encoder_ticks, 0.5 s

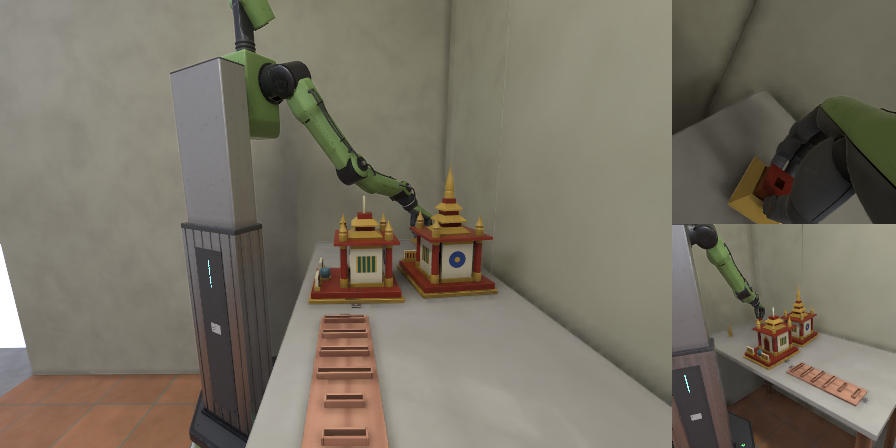R joints 20 24 54 -45 39, 550 -445 51, 0 0 -100, 74 -67 0, 23, tips 15 25 124, 24 64 125, 6 63 126, -10 41 58. Torso joints 857. Base. Camera -718 -825 354, 83 53 -19, 53 -85 -3
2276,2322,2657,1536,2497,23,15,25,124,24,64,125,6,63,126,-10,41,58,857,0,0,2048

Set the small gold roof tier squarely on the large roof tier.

2263,2324,2916,1284,2461,8,17,43,119,23,56,123,6,52,122,-10,42,56,857,0,0,2048
